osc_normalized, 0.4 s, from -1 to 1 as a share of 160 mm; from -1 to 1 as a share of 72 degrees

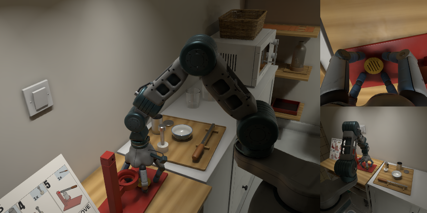R 557 102 30, 0 0 -100, 71 71 0, 68, tips 0 -44 158, 43 0 157, 0 43 157, -44 0 157. Camera 20 692 740, 53 -71 -46, -81 -58 -4

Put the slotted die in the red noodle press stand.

[0.000, 0.000, 0.000, 0.000, 0.000, 0.000, 0.39, 0.000, 0.028, 0.001, -0.034, 0.000, 0.000, 0.000, -0.031, 0.001, 0.038, 0.000, 0.000]
